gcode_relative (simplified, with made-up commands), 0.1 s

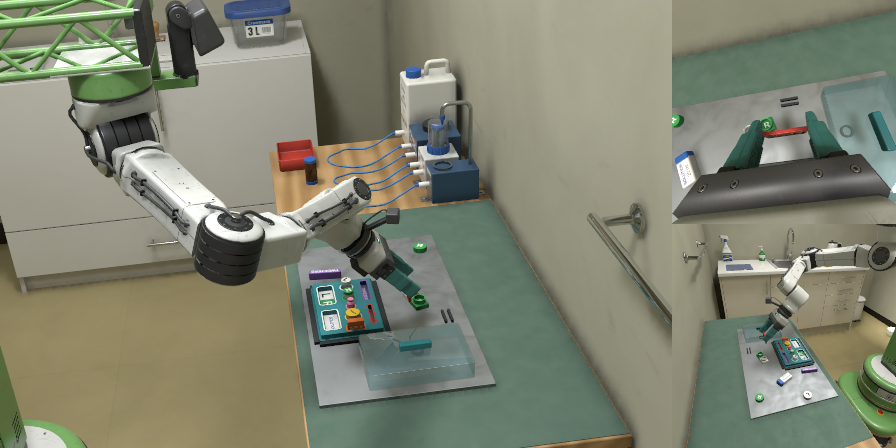R 831 -43 903, 68 2 -73, 2 -100 0, 59. Base. Camera 598 -1555 1861, 6 88 -47, 99 -10 -7

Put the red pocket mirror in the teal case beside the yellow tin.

G91 G1 X-18.8 Y2.4 Z-4.3 A0.0 B0.0 C0.0 S56.4
